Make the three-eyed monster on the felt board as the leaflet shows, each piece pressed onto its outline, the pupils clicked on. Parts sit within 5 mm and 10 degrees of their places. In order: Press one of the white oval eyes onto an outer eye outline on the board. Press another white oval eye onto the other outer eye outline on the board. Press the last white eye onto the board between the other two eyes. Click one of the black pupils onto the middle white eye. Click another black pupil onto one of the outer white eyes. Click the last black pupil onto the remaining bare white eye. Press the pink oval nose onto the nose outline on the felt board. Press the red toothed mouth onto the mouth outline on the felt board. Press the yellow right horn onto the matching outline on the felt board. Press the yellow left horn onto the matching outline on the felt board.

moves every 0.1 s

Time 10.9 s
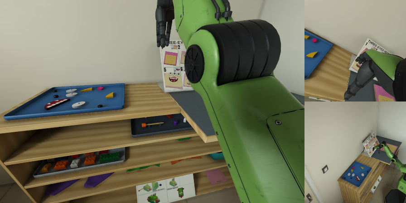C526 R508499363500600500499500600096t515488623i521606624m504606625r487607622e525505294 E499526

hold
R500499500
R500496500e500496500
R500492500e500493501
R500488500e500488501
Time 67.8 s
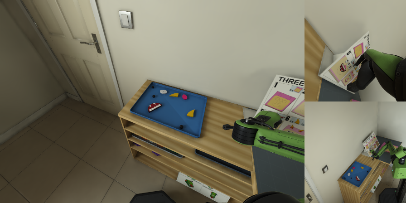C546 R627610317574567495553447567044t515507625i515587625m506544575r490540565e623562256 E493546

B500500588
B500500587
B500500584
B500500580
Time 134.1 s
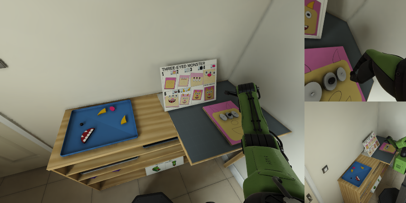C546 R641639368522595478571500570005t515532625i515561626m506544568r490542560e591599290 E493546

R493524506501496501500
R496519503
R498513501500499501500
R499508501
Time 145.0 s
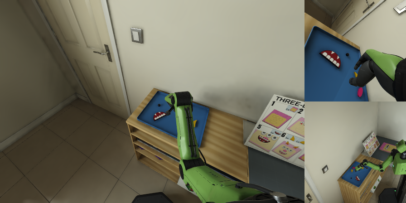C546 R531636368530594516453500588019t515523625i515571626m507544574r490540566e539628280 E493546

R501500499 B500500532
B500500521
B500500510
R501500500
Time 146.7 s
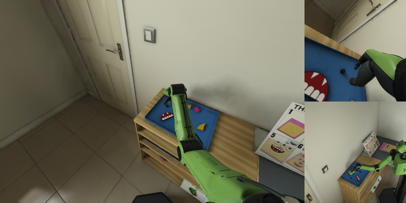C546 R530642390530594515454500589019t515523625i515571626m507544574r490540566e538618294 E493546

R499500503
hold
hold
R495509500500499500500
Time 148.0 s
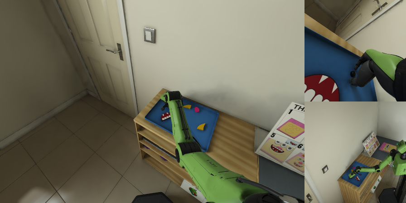C546 R527655391529594516451500587019t514523625i515571626m507544574r490540566e536620292 E493546

Rt501505500i500495500
R500501500t501506500i500494500
Ri500494500
Rt501505500i501493500
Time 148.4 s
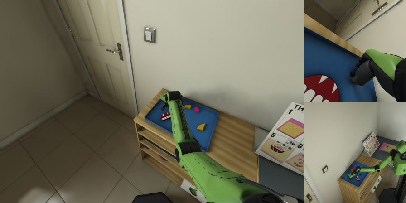C546 R527655391529594516451500587012t514528625i515566626m507544574r490540566e536620292 E493546

Rt501505500i501493500
Rt500505500i501493500
Rt500505500i501492500
Rt500503499i501494498
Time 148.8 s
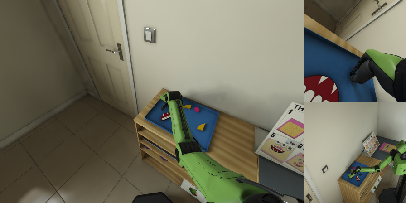C546 R527654391529594517451500587006t515531625i515562627m507544574r490540566e536619292 E493546

Rt501506498i502492497m500500497r500500497
Ri501493497
Rm500500497r500500497
Rm500500497r500500497
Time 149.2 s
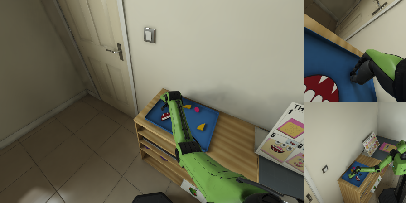C546 R527655391529594516451500587006t515531625i515560626m507544571r490540562e536620292 E493546

hold
Rm500500497r500501498
hold
Rm500500497r500501498
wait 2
R501500500
hold
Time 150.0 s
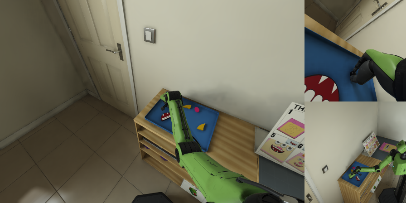C546 R527655391529594516451500587006t515531625i515561626m507544566r490541559e536619292 E493546

R501498500
R500490500t501504499i501495499
R500480498m500500501r500500501
R501471488
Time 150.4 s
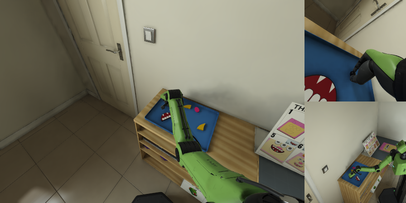C546 R527651391529594516451500587007t516531625i516560626m507544566r490541559e536619293 E493546

R502470475t500505498
R504479461
R505491454
R504500457
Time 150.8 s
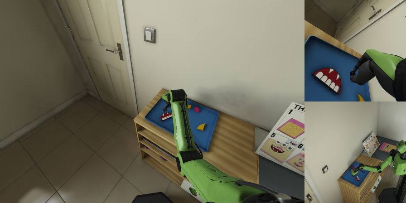C546 R528642377529594517451500587006t515531624i516561626m507544567r490541560e537626284 E493546

R503501469
R501501484t500506499
Rt500505499
hold
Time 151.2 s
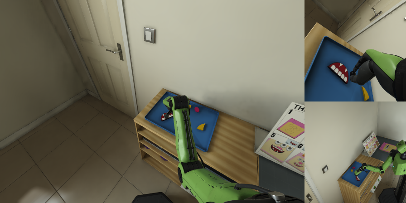C546 R529642369529594517451500587006t515531624i516561626m507544567r490541560e538629278 E493546

R500500500
hold
B500500496
B500500488
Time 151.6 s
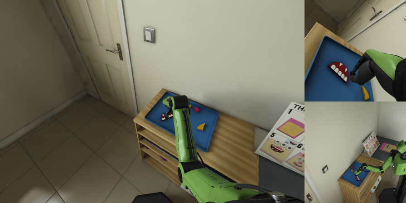C546 R529642369529594516451500587006t515531624i516561626m507544567r490541560e538629278 E493546

B500500478
R501500500 B500500469
B500500460
R501500499 B500500452
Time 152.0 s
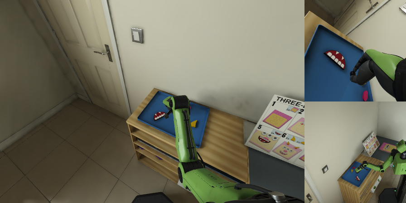C546 R529642369529594516451500587006t515531624i516561626m507544567r490541560e538629278 E493546

B500500444
B500500437
R501500500 B500500431
B500500426
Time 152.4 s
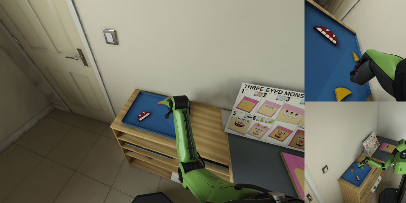C546 R529642368529594516451500587006t515531624i516561626m507544567r490541560e538629277 E493546

B500500421
B500500417
B500500415
B500500414
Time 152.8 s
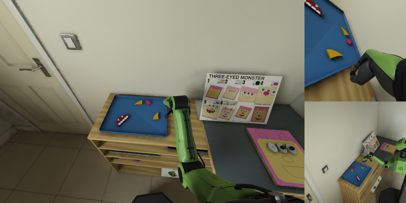C546 R529642368529594516451500587006t515531624i516561626m507544567r490541560e536629279 E493546

B500500413
B500500413
B500500414
B500500417
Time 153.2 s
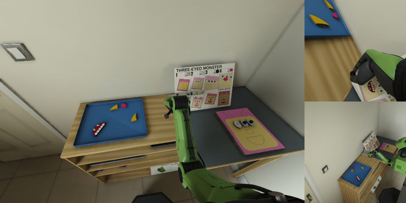C546 R529642368529594516451500587006t515531624i516561626m507544567r490541560e536629279 E493546

B500500419
B500500424
B500500429
B500500436
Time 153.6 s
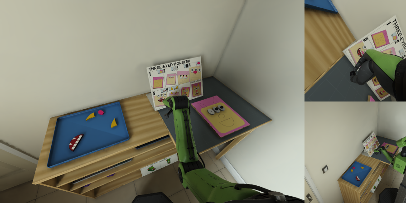C546 R529642368529594516451500587006t515531624i516561626m507544567r490541560e536629278 E493546

B500500443
B500500451
B500500458
R500500500 B500500467
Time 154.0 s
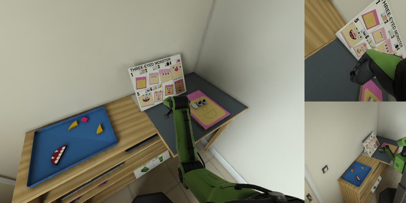C546 R529642368529594516451500587006t515531624i516561626m507544567r490541560e537629278 E493546

R499500500 B500500476
B500500485
hold
Rt501505499m500500501r500500501
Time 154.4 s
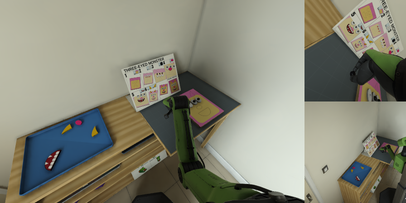C546 R529642368529594516451500587006t515531624i516561626m507544567r490541560e538629277 E493546

hold
hold
R506496506500502500500 B500500500
R514491513500505500500
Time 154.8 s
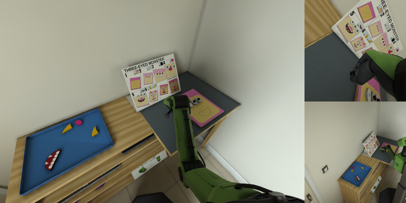C546 R531641370530594516453500588006t516531624i516561626m507544568r490541561e538629278 E493546

R525486523500509500500
R533484529500512500500
R540487533500513499500
R544493533500513499500
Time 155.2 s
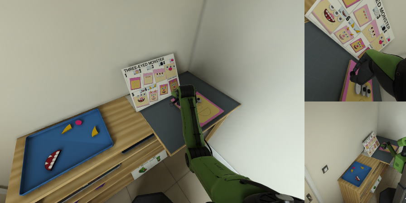C546 R544636382532594510468501595006t516531624i516561626m507544568r490541561e546622289 E493546

R545498531501513499500
R544500529501512499500
R536502523501509500500
R526502516501506500500
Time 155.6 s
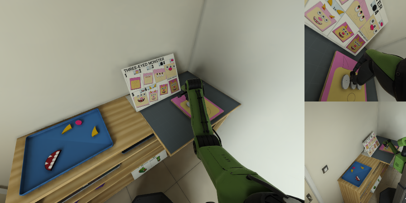C546 R560637392533594505483501599006t516531624i516561626m507544568r490541561e554614297 E493546

R514502507501503500500i501494498
Ri500495498
hold
hold
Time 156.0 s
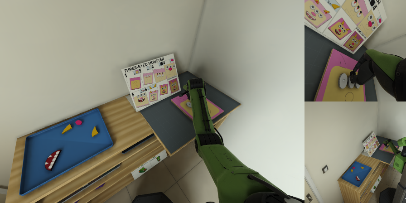C546 R563637393534594505485500599006t516531624i515560626m507544568r490541561e555613298 E493546

R505508498500501500500
R510516495500503500500
R510524494500503500500
R507524496500502501500
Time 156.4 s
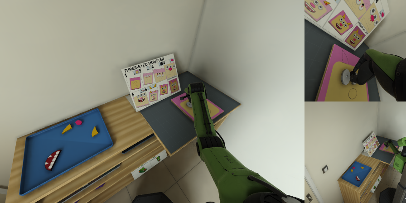C546 R566644392534594504488500599006t516531624i515560626m507544568r490541561e557615296 E493546

R504519498
R502512499
R500508500
R500506500
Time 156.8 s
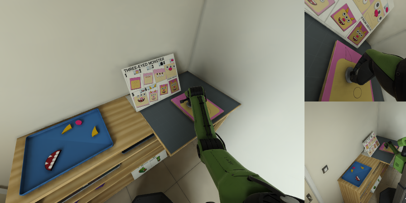C546 R567649391533594504488500599006t516531624i515560626m507544568r490541561e557616294 E493546

R499504500
hold
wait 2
R500500500t500502500i500498500
R500499500t501500500i500499500
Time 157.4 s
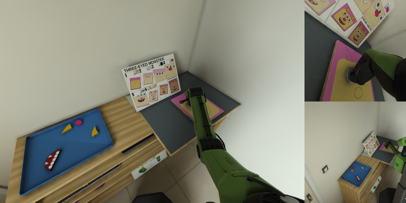C546 R567649391533594504488500599007t515531624i515561626m507544568r490541561e557616294 E493546

Rt500498500i500501500
R500498499t500497500i500503500
R500495499t500496500i500504500
R501492499i499504500
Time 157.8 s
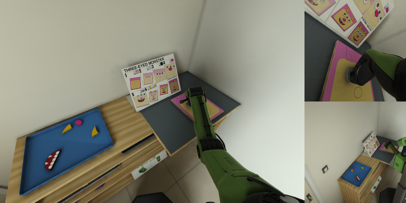C546 R567649391533594504488500599010t515528624i515563626m507544568r490541561e557616294 E493546

R501491500t500499500i500504500m500500502r500499502
R500493500500500500500r500499504
Rm499500502r500499504
Rm499500502r500500503
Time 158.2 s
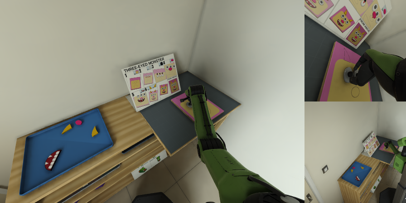C546 R567646391534594504489500599014t515527624i515567626m507544570r490540564e558616294 E493546

Rm500500502
Rm500500502
Rt500505500i500494500m500499503r500500501
Ri500493500
Rt499505500i500493500
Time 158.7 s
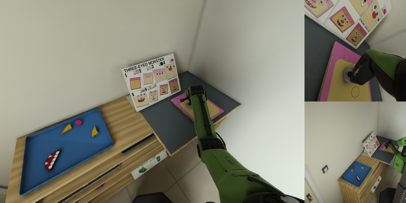C546 R567646391534594504489500599007t515531625i516562626m506543574r490540566e558616294 E493546

Rt500505500i501493500
Rt500504500i501493500
Rt500505500i501492499
Rt500505500i501493499
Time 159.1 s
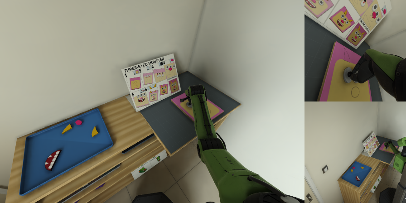C546 R567646391533594504489500599000t515536625i517553626m506543574r490540566e558616294 E493546

Rt500505500i500496499
Rt500505500
Rt500503500
Rt500506498i501494498m500500499r500500498
Rt500504498m500500497r500500497
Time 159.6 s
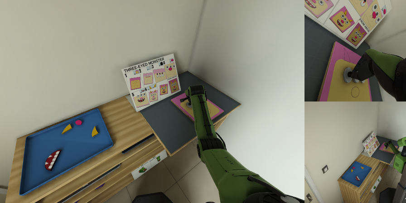C546 R567646391533594504489500599000t515540625i517552625m506543574r490540566e558616294 E493546

Rt500504498r500500497
Rm500500497r500500497
Rm500500497
R500502501r500501498
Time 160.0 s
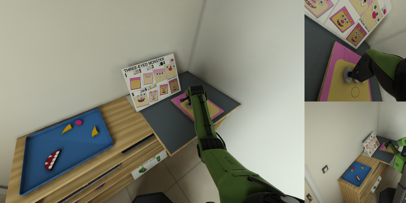C546 R567646391533594504489500599000t515539624i517551625m506543570r490540562e558616294 E493546

R501505501m500500498
R501509499i501496499
R502514497t501504499
R503519496t501506498i501494498r500500499
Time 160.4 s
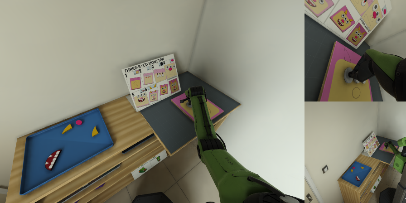C546 R567647392534594506488498599000t515540624i517551626m506543568r490541561e558616295 E493546

R504522495m500501499
R504522495m500501498r500500499
hold
Rr500501499
hold
R503519496
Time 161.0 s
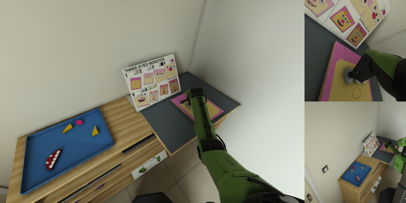C546 R567648392534594507488496599000t514539624i517551626m506544566r490542559e559617295 E493546

R502508497t501497500i500502500m500499502r500499501
R501495499t501482501i499519501m500499505r500498504
R500486500t501471501i499530500m500499507r500499506
R500478499t500475500i499529499m500500506r500499505
